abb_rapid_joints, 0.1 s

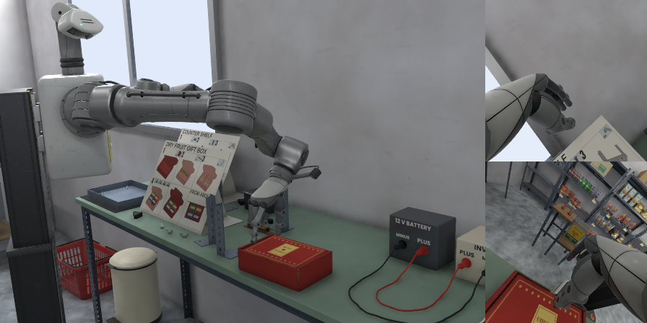R joints 73 66 -91 108 107 -103 -149, 477 -387 139, -10 -5 -99, -90 -42 11, 57, tips 10 1 134, 16 100 136, 7 47 81, -11 43 71. L joints -31 90 16 136 -2 -37 92, 538 431 393, 64 0 -77, -77 0 -64, 24, tips 15 -31 135, 25 -71 135, 7 -71 135, -11 -43 71. Torso joints 787. Base. Camera 20 -1554 613, 32 92 -22, 94 -33 -5
T_ROB_R: MoveAbsJ [73.0,66.2,-90.8,108.3,106.6,-103.3,-149.1], vmax, fine, tool0;
T_ROB_R: g_MoveTo 56.6;
T_ROB_R: Set_thumb [10.4,0.6,134.2];
T_ROB_R: Set_index [16.3,100.0,135.7];
T_ROB_R: Set_middle [6.7,46.9,80.6];
T_ROB_R: Set_ring [-10.6,43.3,71.4];
T_ROB_L: MoveAbsJ [-31.3,90.3,16.0,136.0,-1.6,-36.9,91.9], vmax, fine, tool0;
T_ROB_L: g_MoveTo 23.8;
T_ROB_L: Set_thumb [15.3,-30.8,134.6];
T_ROB_L: Set_index [25.3,-71.0,135.2];
T_ROB_L: Set_middle [7.0,-70.7,135.3];
T_ROB_L: Set_ring [-10.8,-43.5,70.9];
Set_torso [786.6];
Set_base [0.0,0.0,0.0];

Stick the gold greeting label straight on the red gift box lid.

T_ROB_R: MoveAbsJ [76.9,71.8,-91.4,114.4,110.3,-104.7,-148.2], vmax, fine, tool0;
T_ROB_R: Set_thumb [10.3,0.3,134.1];
T_ROB_R: Set_index [16.3,100.2,135.7];
T_ROB_R: Set_middle [6.6,46.9,80.7];
T_ROB_R: Set_ring [-10.5,43.3,71.4];
T_ROB_L: MoveAbsJ [-31.5,90.5,16.5,136.0,-1.1,-36.9,91.8], vmax, fine, tool0;
T_ROB_L: Set_thumb [15.3,-31.1,134.5];
T_ROB_L: Set_ring [-10.9,-43.9,70.4];
Set_torso [784.4];
Set_base [0.0,0.1,0.0];
